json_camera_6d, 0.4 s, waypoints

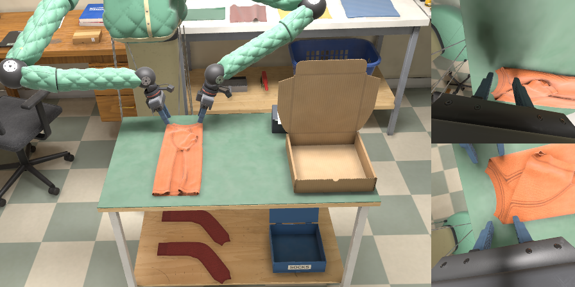R -208 -108 1953, 38 77 51, -1 55 -83, 42. L -64 -114 1948, -30 79 53, -1 55 -83, 42. Base. Camera 1165, -4 -78 -62
{"right": {"position": [-0.208, -0.108, 1.953], "rotation": [0.925, -0.313, -0.217, -0.008, 0.554, -0.833], "gripper": 0.042}, "left": {"position": [-0.064, -0.114, 1.948], "rotation": [0.953, 0.257, 0.161, -0.008, 0.551, -0.835], "gripper": 0.042}, "base": [0.000, 0.000, 0.000]}

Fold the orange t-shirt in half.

{"right": {"position": [-0.207, -0.104, 1.955], "rotation": [0.925, -0.313, -0.217, -0.008, 0.554, -0.833], "gripper": 0.048}, "left": {"position": [-0.064, -0.110, 1.950], "rotation": [0.953, 0.257, 0.161, -0.008, 0.551, -0.835], "gripper": 0.045}, "base": [0.000, 0.000, 0.000]}
